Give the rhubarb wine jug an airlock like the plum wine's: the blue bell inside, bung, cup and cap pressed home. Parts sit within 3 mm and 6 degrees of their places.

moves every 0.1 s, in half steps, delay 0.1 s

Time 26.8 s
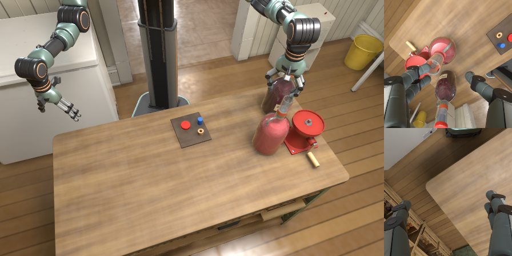C555 R376705407500600501598500481126t500425646i512574647m488574647e388652486 L582663409508600500410507542060t500539645i512462647m488462647e577625488

L418562536
L425568529500500504500t500496500i500504500m500504500
L429574527t500488500i500512500m500512500
L429578527500500504500i500512500m500512500
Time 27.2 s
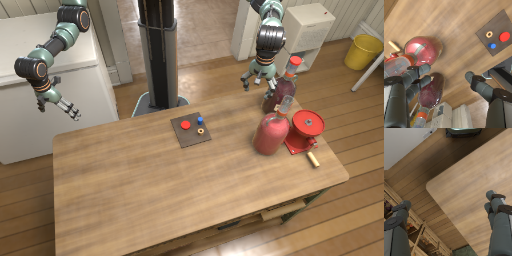C555 R376705407500600501598500481126t500425646i512574647m488574647e388652486 L565677416507600501410506542057t500537645i512463647m488463647e575633493

L433574526498500504500t500492500i500508500m500508500
L433574526498500504500t500492498i500507498m500507498
L431576528498500504500t500497500i500503500m500504500
L429574527500500504500t500492498i500507498m500508498
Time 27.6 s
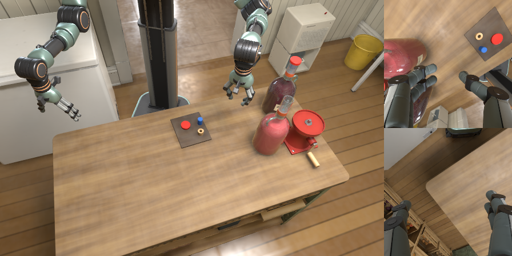C555 R376705407500600500598500481126t500425646i512574647m488574647e388652486 L550694421505600500409504542034t500525645i512475646m488475646e567647498

L431572526500500504500t500483494i500514496m500515496
L431576526t500497500i500503500m500503500
L431576526498500502500t500506503i500497502m500496502
L431574526498500502500t500511504
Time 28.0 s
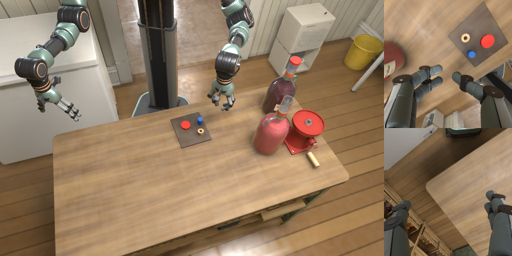C555 R376705407500600501598500481126t500425646i512574647m488574647e388652486 L535711425502600501409502542015t500516642i512483645m488484645e552661503

L435572528498500504500
L442564523t500502500
L456548517i500499500m500499500
L469532512
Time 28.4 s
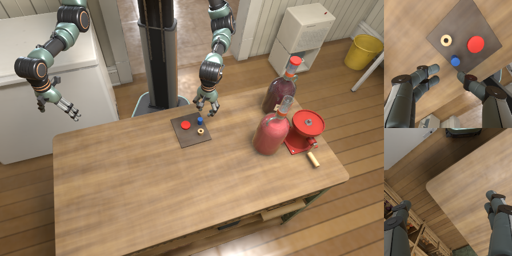C555 R376705407500600500598500481126t500425646i512574647m488574647e388652486 L522726430500600500409500542030t500525645i512477647m488477647e537669509

L487514508
L496502504
L498498502500500502500
hold
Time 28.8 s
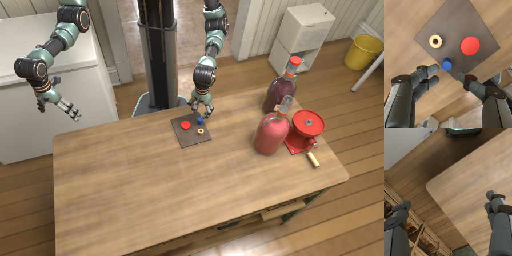C555 R376705407500600501598500481126t500425646i512574647m488574647e388652486 L519729431500600500409500542031t500524645i512477647m488477647e535670509

hold
hold
hold
L502498500
hold
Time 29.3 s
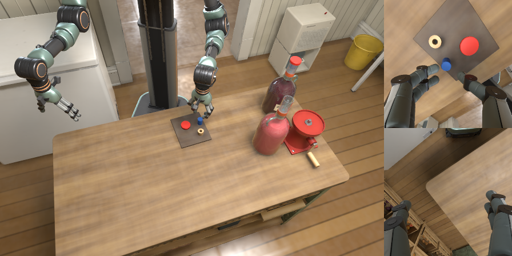C555 R376705407500600501598500481126t500425646i512574647m488574647e388652486 L519729431500600500409500542031t500524645i512477647m488477647e535670509

hold
hold
L500510502
L500524502
L498534502
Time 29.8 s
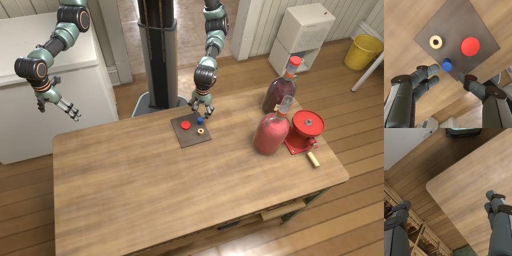C555 R376705407500600500598500481126t500425646i512574647m488574647e388652486 L519731431500600500409500542031t500524645i512477647m488477647e535670509

L498536502t500496500i500504500m500505500
L500534504i500505500m500506500
L500526504t500496500i500505500
L498514502t500496500i500505500m500506500
